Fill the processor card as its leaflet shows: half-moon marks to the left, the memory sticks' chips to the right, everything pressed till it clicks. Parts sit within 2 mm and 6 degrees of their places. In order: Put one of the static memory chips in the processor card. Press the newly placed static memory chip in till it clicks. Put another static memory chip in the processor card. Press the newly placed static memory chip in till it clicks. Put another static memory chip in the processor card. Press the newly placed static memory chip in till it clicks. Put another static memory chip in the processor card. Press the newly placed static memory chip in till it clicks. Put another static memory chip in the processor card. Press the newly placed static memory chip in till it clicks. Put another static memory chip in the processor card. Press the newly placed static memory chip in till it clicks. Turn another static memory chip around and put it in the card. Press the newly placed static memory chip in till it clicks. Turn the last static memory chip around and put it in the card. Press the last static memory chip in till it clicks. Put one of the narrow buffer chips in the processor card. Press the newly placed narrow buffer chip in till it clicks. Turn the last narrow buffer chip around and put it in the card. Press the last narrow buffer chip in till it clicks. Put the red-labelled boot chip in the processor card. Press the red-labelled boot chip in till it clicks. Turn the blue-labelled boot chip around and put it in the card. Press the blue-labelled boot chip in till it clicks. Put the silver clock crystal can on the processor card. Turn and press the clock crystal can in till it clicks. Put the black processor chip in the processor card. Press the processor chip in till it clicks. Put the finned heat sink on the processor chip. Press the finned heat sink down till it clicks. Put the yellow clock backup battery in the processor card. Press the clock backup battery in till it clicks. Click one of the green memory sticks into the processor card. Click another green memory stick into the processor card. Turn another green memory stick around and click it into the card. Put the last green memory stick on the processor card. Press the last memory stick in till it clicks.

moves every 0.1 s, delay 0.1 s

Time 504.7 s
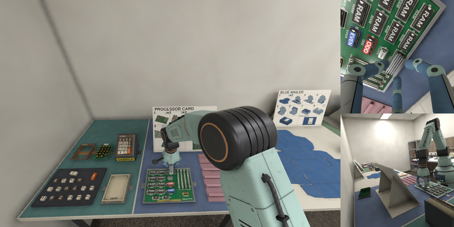C534 R501662351500600500497500600035t500474646i522513647m478513647e530545290

hold
hold
R500500498t500511500i489494500m511494500
R500500496t500505500i495497500m505497500
Rt500505500i494497499m505497499
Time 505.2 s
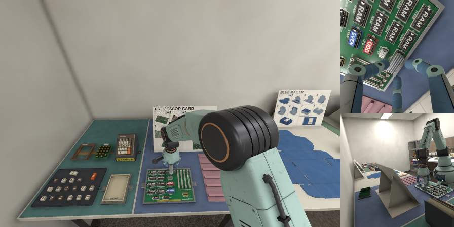C534 R501661351500600500497500600031t500477647i520512647m480512647e530544290

Rt500505500i494497499m506497499
R500500499t500505500i495497500m505497500
Rt500505500i496497500
Rt500505500i496497500m504497500
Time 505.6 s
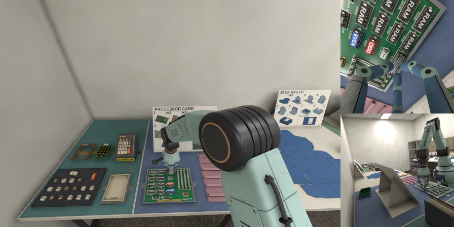C534 R501661350500600500497500600014t500485647i512507647m487508647e530544289

Rt500505500i495497500m505497500
Rt500505500i495497500m505497500
Rt500505500i495497500m505497500
Rt500505500m505497500
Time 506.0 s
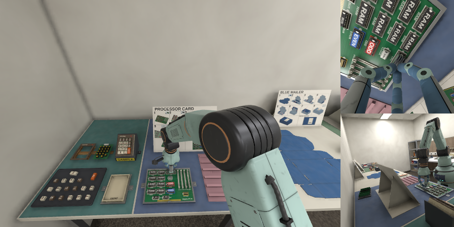C534 R501661350500600500497500600002t500490647i508504647m492505647e530544289

Rt500503499i496498498m504498498
R500503500t500505497i492496496m507496496
R500506500t500505497m507496496
R500507500
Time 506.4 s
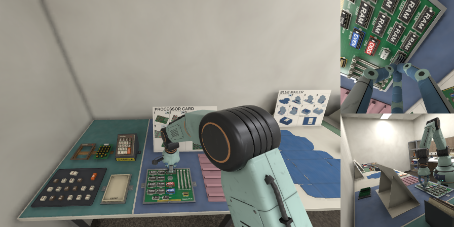C534 R501662350500600500497500600000t500492647i506504648m494504648e530544290

R501508500
R501510500499500500500
R501511500
R501512499t500506498i493497497
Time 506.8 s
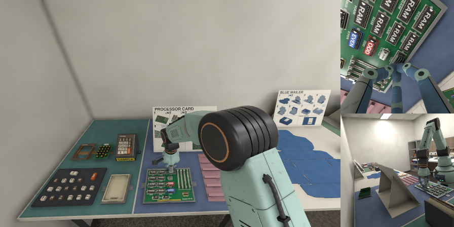C534 R501663350500600501497499600000t500492647i506502647m494502647e530544290

R501513499t500506498i493498497
hold
Rt500506497
Rt500509495i488496494m511496494
Rt500513493i484493491m516493491
R500511498t500514493i483492490m516492490
R501503498
R501495499m516492491
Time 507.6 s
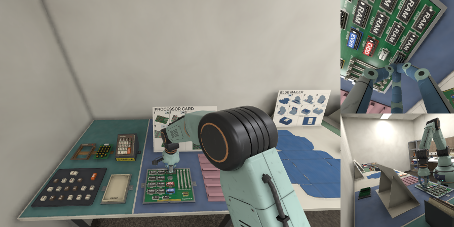C534 R501663350500600501497499600000t500493647i506502647m494502646e529545290

R504489501t500505496i491496494m508496494
R508486503t500493499i505503498m495503498
R515491506t500484499i514508499m486508499
R523497511t500485500i514509500m486509500
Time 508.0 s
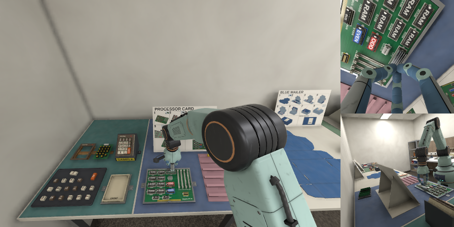C534 R504658351500600500497500600003t500489646i508504645m492504645e531543289

R534500516m489507501
R544500520m495503501
R552500524
R558501526
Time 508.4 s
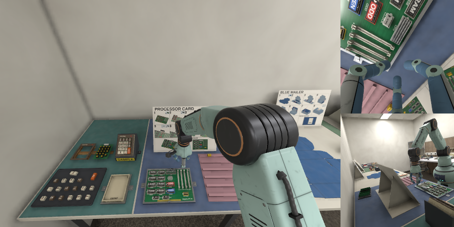C534 R520658358500600500497500600031t500476646i520512646m480512646e537543291

R560501527
R559500526
R554500524501500500500
R547500521
